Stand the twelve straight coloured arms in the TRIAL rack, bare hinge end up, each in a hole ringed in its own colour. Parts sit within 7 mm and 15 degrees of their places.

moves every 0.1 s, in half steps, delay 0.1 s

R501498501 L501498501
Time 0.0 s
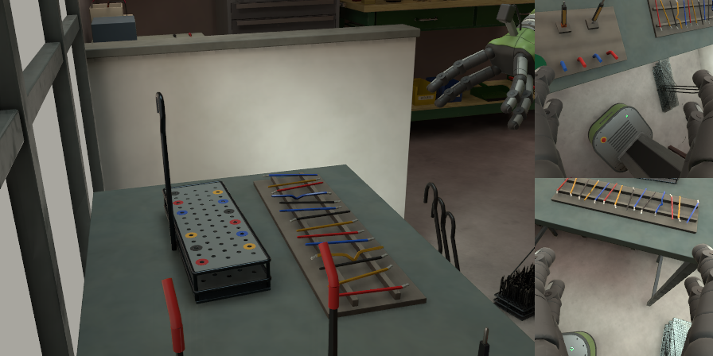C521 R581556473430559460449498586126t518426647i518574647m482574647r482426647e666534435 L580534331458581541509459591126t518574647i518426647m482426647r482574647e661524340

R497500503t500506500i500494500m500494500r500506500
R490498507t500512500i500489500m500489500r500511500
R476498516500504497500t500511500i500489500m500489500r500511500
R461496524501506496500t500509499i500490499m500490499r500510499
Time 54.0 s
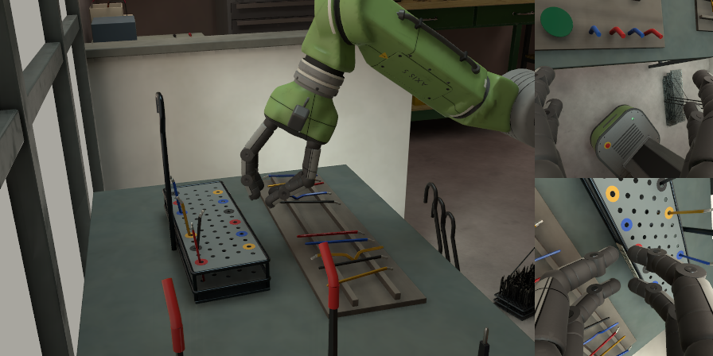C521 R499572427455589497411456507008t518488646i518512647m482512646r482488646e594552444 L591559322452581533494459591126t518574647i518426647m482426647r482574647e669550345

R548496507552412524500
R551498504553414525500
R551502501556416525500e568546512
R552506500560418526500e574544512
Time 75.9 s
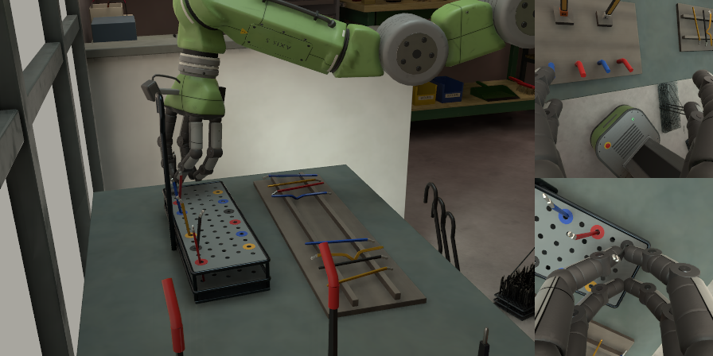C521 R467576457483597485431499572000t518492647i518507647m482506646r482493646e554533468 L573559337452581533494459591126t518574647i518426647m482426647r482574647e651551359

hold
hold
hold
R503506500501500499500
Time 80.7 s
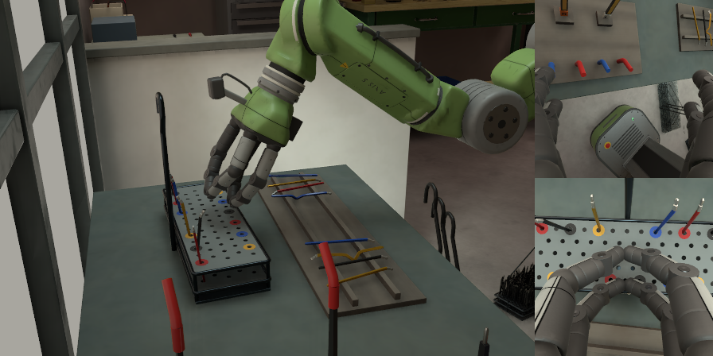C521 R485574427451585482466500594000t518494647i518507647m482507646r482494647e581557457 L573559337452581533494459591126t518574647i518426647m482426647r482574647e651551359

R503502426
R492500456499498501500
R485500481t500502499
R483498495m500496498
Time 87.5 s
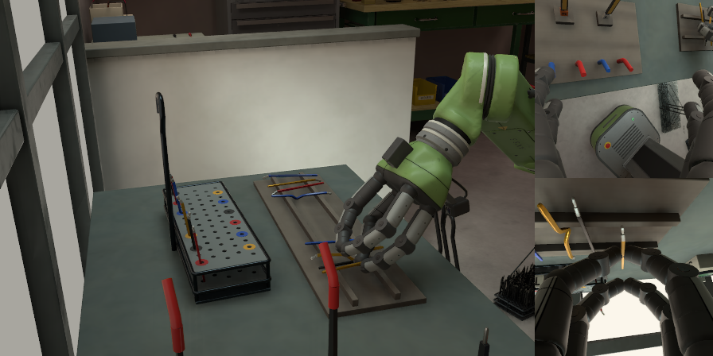C521 R524580401436571470533490406000t518492646i518507647m482506646r482494646e618574463 L573559337452581533494459591126t518574647i518426647m482426647r482574647e651551359

R467454524437572471500
R464460527428582468500
R464466527425586468500
R465472525425586468500
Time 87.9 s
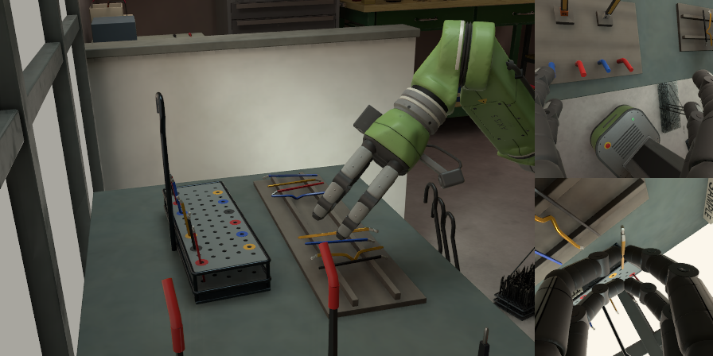C521 R517572405436571472479448417000t518492646i518507647m482506646r482494646e611571459 L573559337452581533494459591126t518574647i518426647m482426647r482574647e651551359

R464476524425586468500
R464478521424586470500
R464482518423588471500
R464484512423588471500
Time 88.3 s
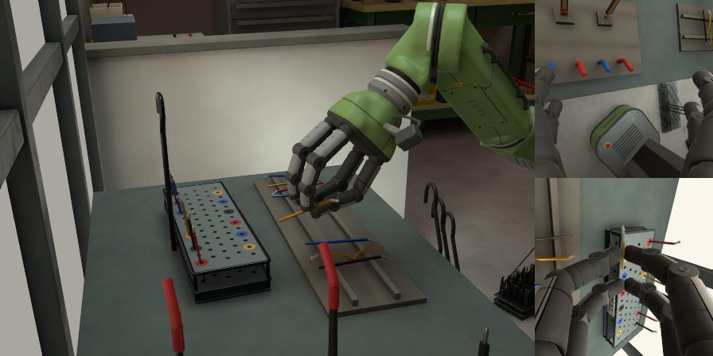C521 R511568409435571473435430470000t518492646i518507647m482506646r482494646e605568458 L573559337452581533494459591126t518574647i518426647m482426647r482574647e651551359

R464486510423586471500
R462488505423586471500e466488490
R459492503424586473500e466488490
R459498497428580474500e467486488
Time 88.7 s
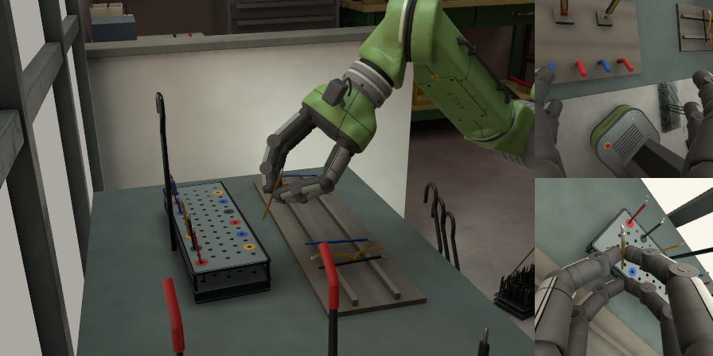C521 R501565411434571475431456558000t518492646i518507647m482506646r482494646e600565456 L573559337452581533494459591126t518574647i518426647m482426647r482574647e651552359

R460502493434574477500e471486490
R471506492451554485500e480492492
R484506493470534491500e489498495
R496504499484516496500
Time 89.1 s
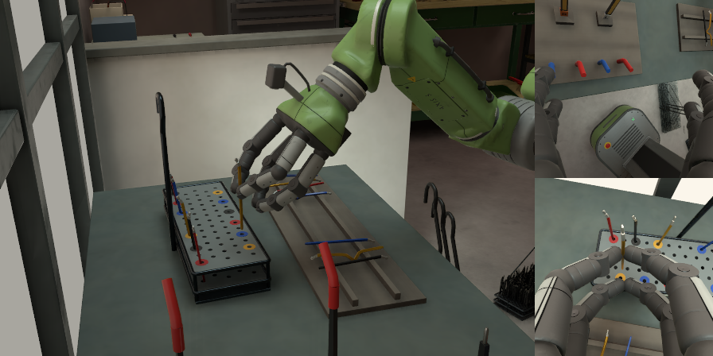C521 R494566410434571477463496593000t518492646i518507647m482506646r482494646e594562454 L573559337452581533494459591126t518574647i518426647m482426647r482574647e651551359

hold
Rt500503499i500494497
R503498500
hold
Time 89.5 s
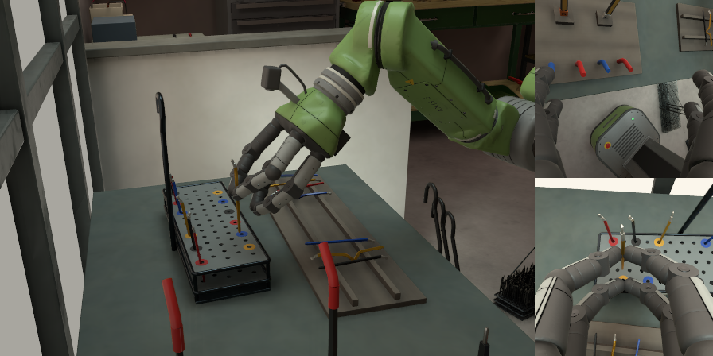C521 R493566410434571477467500594000t518492646i518507647m482506646r482494646e594563454 L573559337452581533494459591126t518574647i518426647m482426647r482574647e651552359

hold
R511506502503500500500
R519514504504500501500
R517518505
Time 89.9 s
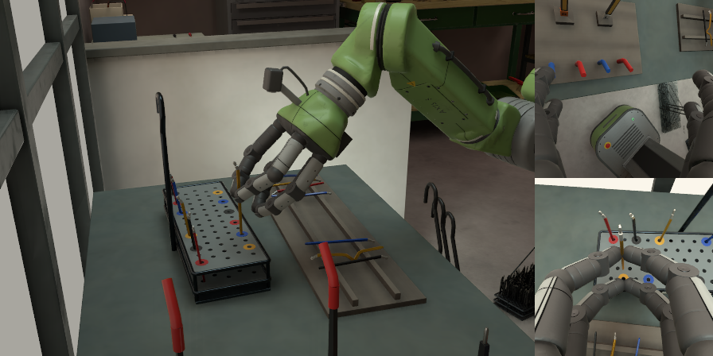C521 R494567410434571477467499594000t518491647i518506647m482506646r482494646e594563454 L573559337452581533494459591126t518574647i518426647m482426647r482574647e651551359

R513520504
R506518503
R504518501
R501520501
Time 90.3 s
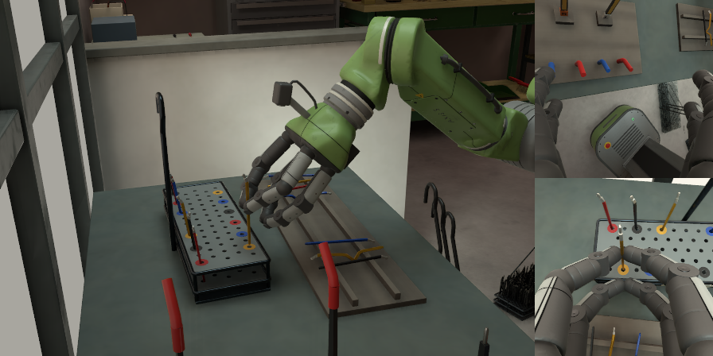C521 R496571411433571478467498594000t518491647i518506647m482506646r482494646e598565455 L573559337452581533494459591126t518574647i518426647m482426647r482574647e651551359

R503522500501500499500
R504518501503500491500
R509512503505500486500
R506504503506500481500
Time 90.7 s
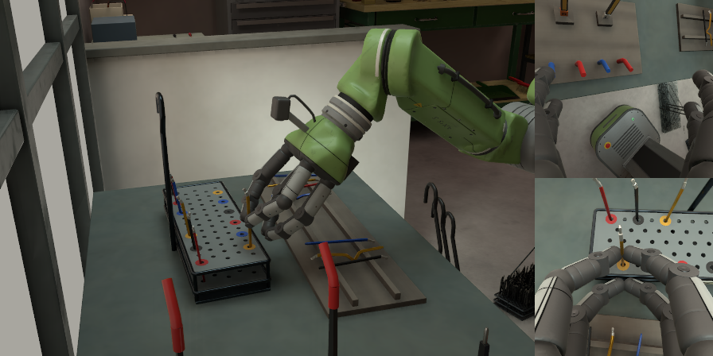C521 R497576411436574479467498594000t518491647i518506647m482506646r482494646e598566455 L573559337452581533494459591126t518574647i518426647m482426647r482574647e651551359

R504498501506500481500
R501494501504500487500
hold
hold
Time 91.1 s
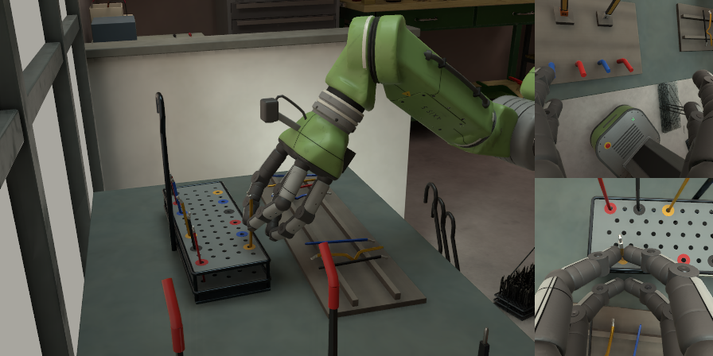C521 R497576411444581482467498594000t518491647i518506647m482506646r482494646e593562453 L573559337452581533494459591126t518574647i518426647m482426647r482574647e651551359

R503498500505500489500
R501498501508500477500
R500498500510500471500
R500504500510500471500t500504499i500496499
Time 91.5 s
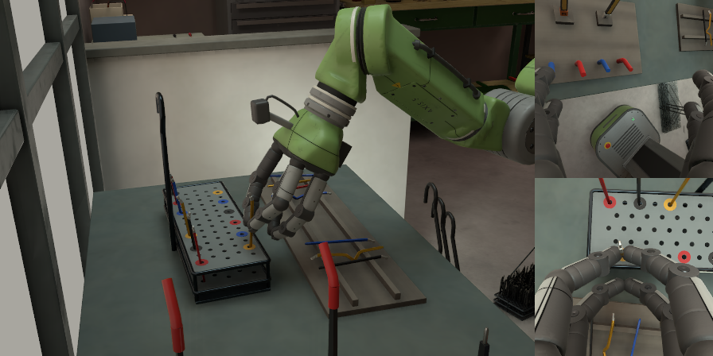C521 R497576411452587485466498594000t518491647i518506647m482506646r482494646e589559451 L573559337452581533494459591126t518574647i518426647m482426647r482574647e651551359

R500504500509500473500
R497504500508500474500
R491502497508500474500
R489500495509500476500t500503499m500496499r500504499
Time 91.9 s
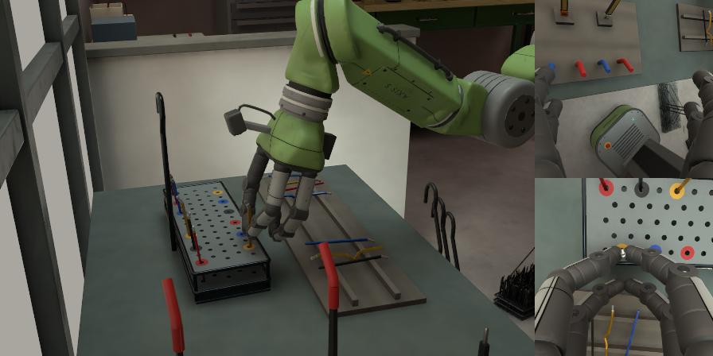C521 R497578411470595491466498594000t518492647i518507648m482506646r482494646e581551448 L573559337452581533494459591126t518574647i518426647m482426647r482574647e651552359

R493500496507500484500t500501500i500498500m500499500r500501500
R500500500t500499500i500501500m500501500r500499500
Rt500499500m500501500r500499500
Rt500498499i500502499m500502499r500498499
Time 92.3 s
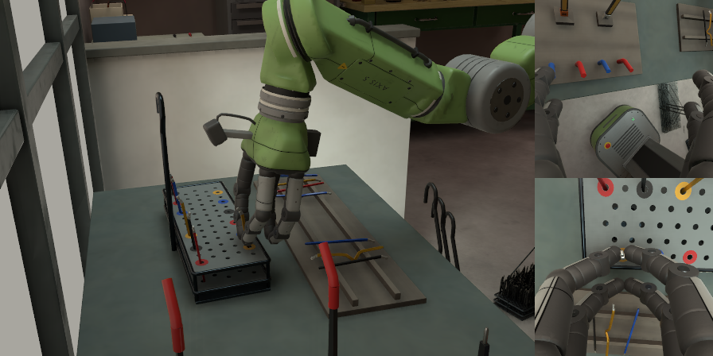C521 R496579410479598495466498594001t518491647i518508648m482507647r482493647e574545445 L573559337452581533494459591126t518574647i518426647m482426647r482574647e651552359

Rt500497500i500503500m500503500r500497500
Rt500494500i500507500m500506500r500494500
Rt500496500i500506500
Ri500503499m500504500
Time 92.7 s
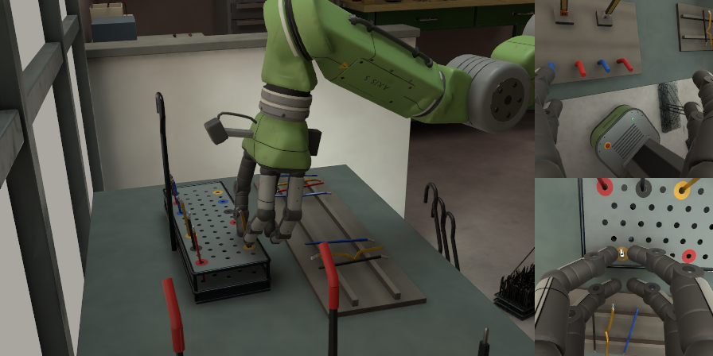C521 R496579411479598494466498594010t518486647i518513648m482511647r482488647e574545445 L573559337452581533494459591126t518574647i518426647m482426647r482574647e651552359

hold
R507494504501494501500
R514490508503486503500
R526484513504474507500
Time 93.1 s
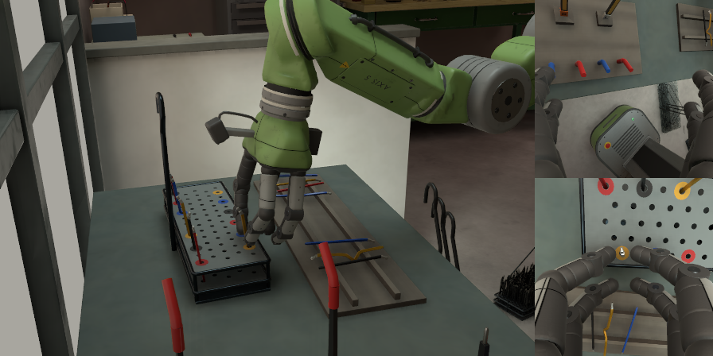C521 R496578411479598494463497593013t518485647i518514647m482514647r482486647e574545445 L573559337452581533494459591126t518574647i518426647m482426647r482574647e651552359

R533480517509462511500t500503500i500498500m500498500r500502500
R537478521517438514500t500503499i500496499m500495499r500504499e531534510 Le499496499
R536480526526414519500t500502500i500498500m500498500r500502500
R535484527532402522500
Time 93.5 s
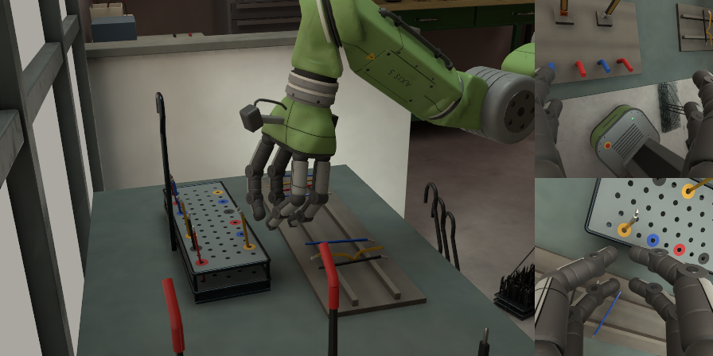C521 R502574415472596494435486575008t518488646i518512646m482511646r482488646e580550448 L573559337452581533494459591126t518574647i518426647m482426647r482574647e651551359

R533488526536400523500
R532488522539402523500
R530488520542404523500
R533492517546406521500
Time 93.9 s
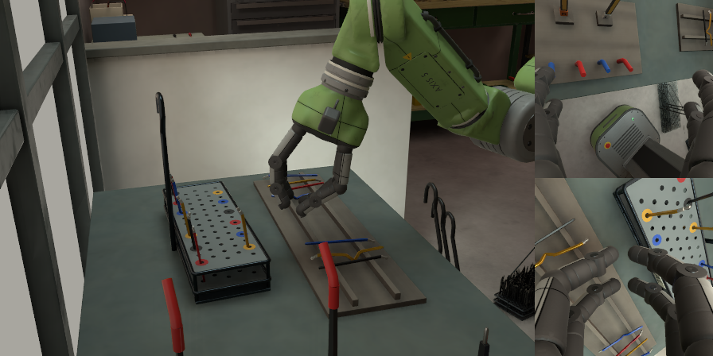C521 R508572420460591494409461509008t518488647i518512647m482511647r482488647e589558451 L573559337452581533494459591126t518574647i518426647m482426647r482574647e651551359

R533494515549406521500
R533498512552408521500
R534502510553408522500
R536510506556410522500
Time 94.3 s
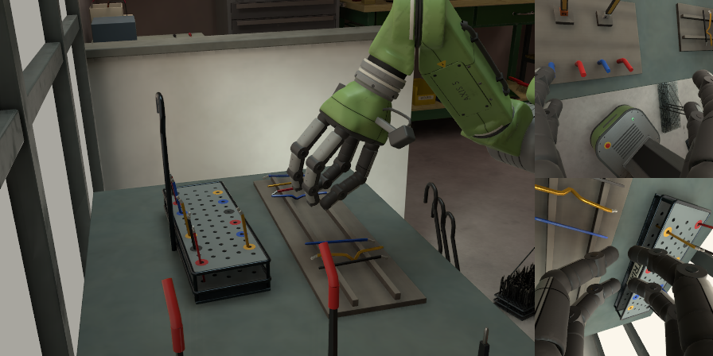C521 R514571422451587495427456448008t518488647i518512647m482511647r482488647e597565454 L573559337452581533494459591126t518574647i518426647m482426647r482574647e651551359

R534518502559414522500
R528526499559420519500
R521530495554428518500
R513524495541448514500
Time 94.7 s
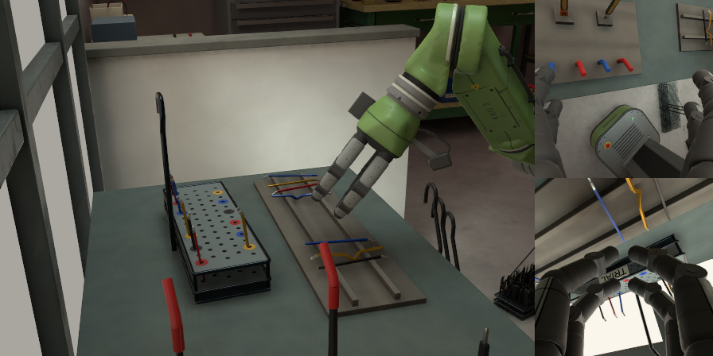C521 R520575423440580495486484402008t518488647i518512647m482512647r482488647e608571459 L573559337452581533494459591126t518574647i518426647m482426647r482574647e651551359

R507516496527468509500
R503506500513484504500
hold
hold
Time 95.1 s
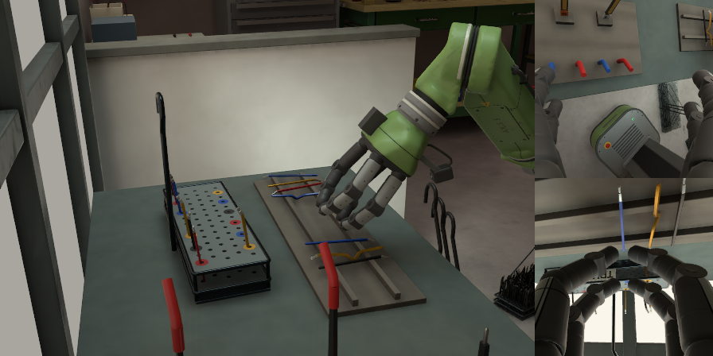C521 R521578422436577495508500400008t518488647i518512647m482512647r482488647e613573461 L573559337452581533494459591126t518574647i518426647m482426647r482574647e651551359

hold
R501514501
R503528503499498501500
R503534503
R503526503
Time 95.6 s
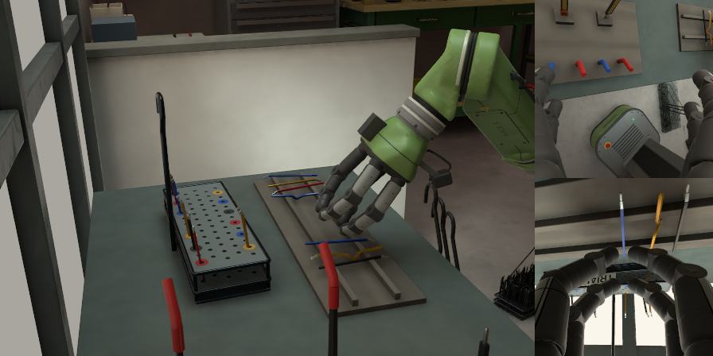C521 R521581422436577495508500400008t518488647i518512647m482512647r482488647e615574462 L573559337452581533494459591126t518574647i518426647m482426647r482574647e651551359

R501516501
R501510501
R501506501
R501506501500498500500
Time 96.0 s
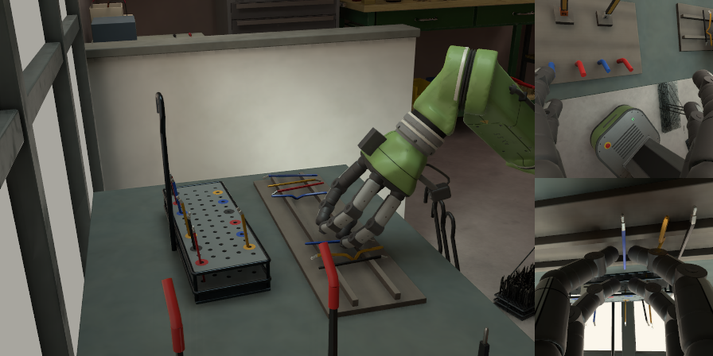C521 R521585422436576494509500400008t518488647i518512647m482512647r482488647e617575464 L573559337452581533494459591126t518574647i518426647m482426647r482574647e651551359

hold
hold
hold
Rt500505500i500495500m500495500r500505500
R501498501
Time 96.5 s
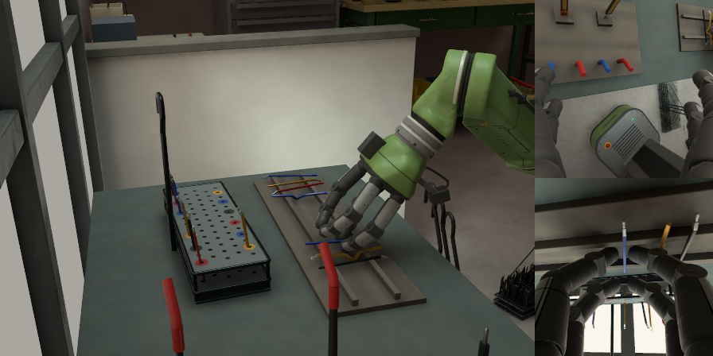C521 R521586422436577493510500400008t518488647i518512647m482512647r482488647e618575464 L573559337452581533494459591126t518574647i518426647m482426647r482574647e651551359

Rt500505500i500495500m500495500r500505500
hold
Rt500503498i500496498m500496498r500503498
Rr500503498
